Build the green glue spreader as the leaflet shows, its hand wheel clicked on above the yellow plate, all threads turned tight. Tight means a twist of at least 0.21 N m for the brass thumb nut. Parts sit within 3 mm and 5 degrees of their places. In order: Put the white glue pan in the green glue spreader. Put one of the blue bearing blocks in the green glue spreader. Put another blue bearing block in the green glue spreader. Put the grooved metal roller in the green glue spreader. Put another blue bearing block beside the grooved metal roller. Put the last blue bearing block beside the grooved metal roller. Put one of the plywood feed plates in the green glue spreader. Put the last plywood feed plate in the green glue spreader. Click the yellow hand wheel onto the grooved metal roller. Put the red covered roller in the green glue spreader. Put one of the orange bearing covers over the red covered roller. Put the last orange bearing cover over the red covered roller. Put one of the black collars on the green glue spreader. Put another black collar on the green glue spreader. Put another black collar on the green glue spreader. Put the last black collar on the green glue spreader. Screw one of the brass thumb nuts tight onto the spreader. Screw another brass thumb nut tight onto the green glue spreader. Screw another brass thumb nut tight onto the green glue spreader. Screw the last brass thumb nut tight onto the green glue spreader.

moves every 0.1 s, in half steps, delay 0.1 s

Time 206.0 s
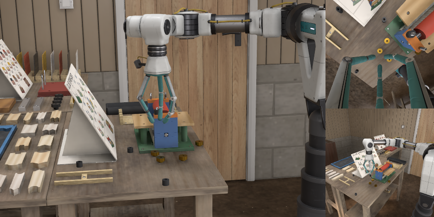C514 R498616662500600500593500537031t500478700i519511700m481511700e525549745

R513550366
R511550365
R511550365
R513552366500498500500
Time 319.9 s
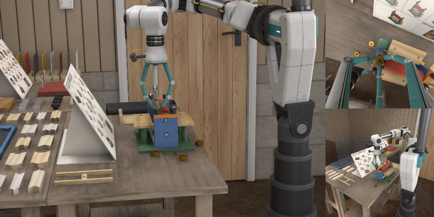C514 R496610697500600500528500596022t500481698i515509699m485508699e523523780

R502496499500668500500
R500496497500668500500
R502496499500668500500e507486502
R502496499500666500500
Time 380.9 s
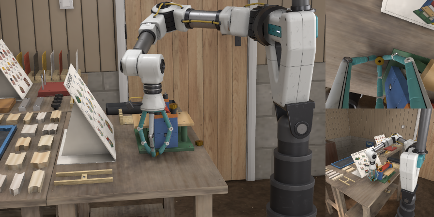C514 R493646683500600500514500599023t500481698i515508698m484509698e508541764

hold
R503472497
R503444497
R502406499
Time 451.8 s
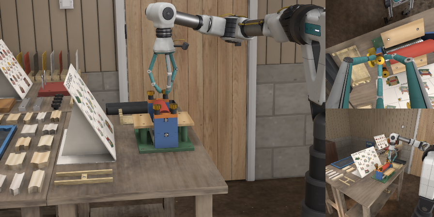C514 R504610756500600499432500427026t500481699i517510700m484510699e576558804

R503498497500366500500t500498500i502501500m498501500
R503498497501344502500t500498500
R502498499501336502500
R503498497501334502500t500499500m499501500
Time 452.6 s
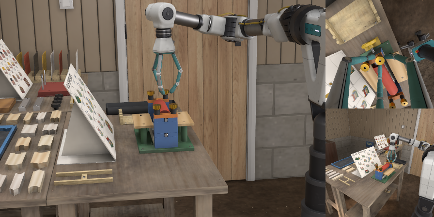C514 R504610756500600499578499438033t500477699i520511700m481512699e576557804

R503496500501334502500
R503498497501334502500m499500501
R503496497500332500500
R503498497500332500500
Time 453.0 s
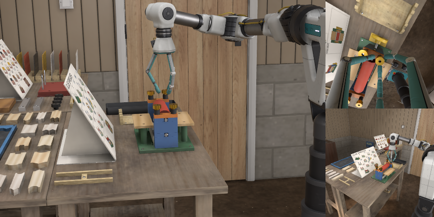C514 R504610756500600500598500521034t500477699i520511700m480512700e576557804

R502496499500332500500
R502498499500332500500
R502496499500334500500
R503498497500334500500
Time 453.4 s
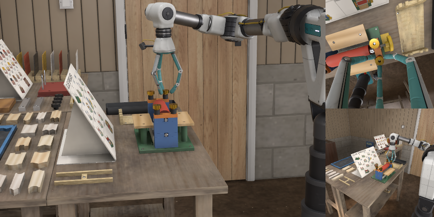C514 R504610756501600500545500589034t500477699i520511700m480512700e576557804

R503496497498334501500e505492503
R503496497498332501500
R503496497500332500500
R503498497500332500500
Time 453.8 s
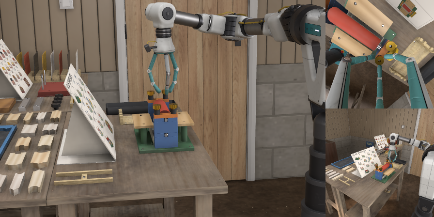C514 R504610756500600500459500591034t500477699i520511700m480512700e576556804

R503498497500332500500
R502498499500332500500
R502496499500334500500
R502496499500342500500t500502500i497499500m503498500
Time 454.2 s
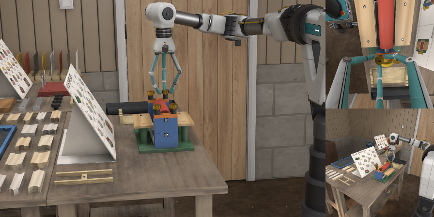C514 R504610756500600500403500525034t500477699i520511700m480512700e576556804

R502498499500380500500t500505500i495498500m505497500
R503498497500426500500i495497500m505497500
Rt500505500i496497500m505497500
Rt500503499i496496498m504498498
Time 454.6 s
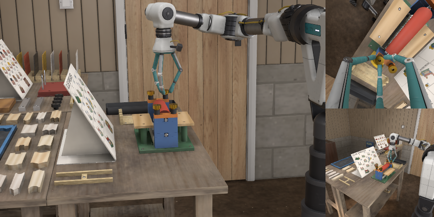C514 R504610756500600500404500473025t500480700i517510700m484509700e576556804

Rt500507497i491493496m509495496
Ri490493496m510495496
Rm509495497
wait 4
R503496500
hold
hold
R503496500500550500500t500508498i488493496m511494496
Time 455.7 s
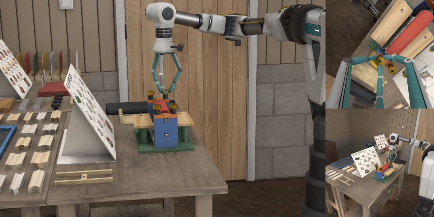C514 R504610756500600500404500472023t500481699i516509699m485509699e577556804

R503496500500598500500t500509498i487492495m512493496
R502496499500642500500t500510497i486492494m513492495
R502496499500658500500i484493494m511491495e500498500
R502496499500664500500
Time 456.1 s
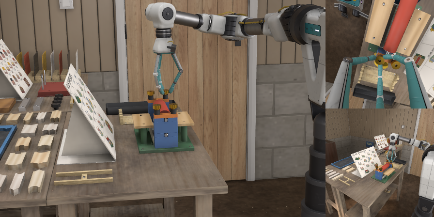C514 R504610756501600500405501531023t500482699i517508699m486509699e577556804

R502496499501666502500i484494495m511491496
R502496499501668502500
R502496499500668500500
R502496499500668500500
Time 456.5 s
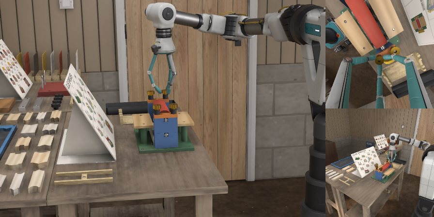C514 R504610756500600500464500593023t500481699i515509699m485508699e577556804

R502496499500668500500
R502496499500668500500i487494495m513493495
R502496499500668500500e505496503
R502496499500668500500
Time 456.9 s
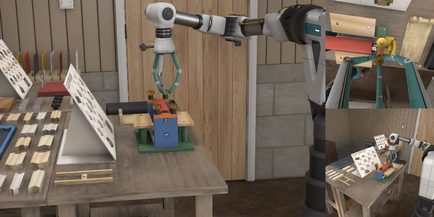C514 R504610756500600499550500587023t500482698i515509699m484509699e577557804

R502496499500668500500
R502496499502668499500
R502496499502666499500
R502496499502666499500
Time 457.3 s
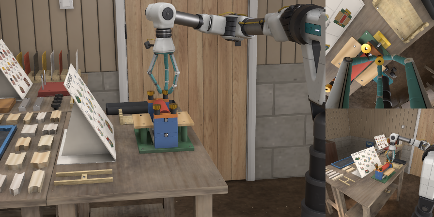C514 R504610756501600499599499516023t500483698i515509699m484510700e577557804

R502496499501668502500
R502496499501668502500t500507498m513490495
R502494499501668502500
R502494499500668500500
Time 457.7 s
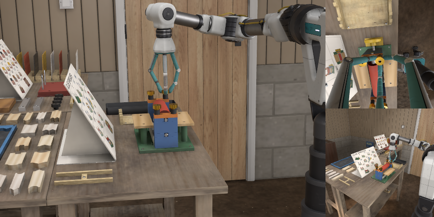C514 R504610756500600499574500433023t500483698i515510699m485510700e577557804

R502496499500668500500i486493495m514489494
R502496499500668500500e501498502
R502496499500668500500
R500494500500668500500
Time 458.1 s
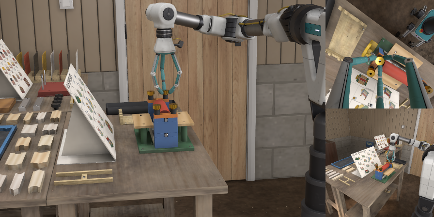C514 R504610756500600500495500400023t500483698i516510699m485510699e577557804

R500494500500660500500t500506498i489495496m510492496
R500496500500620500500t500502500i496499499m503497499
R500496500500566500500t500499500i500501500m499500500
R500496500500486500500i500501500m498501500
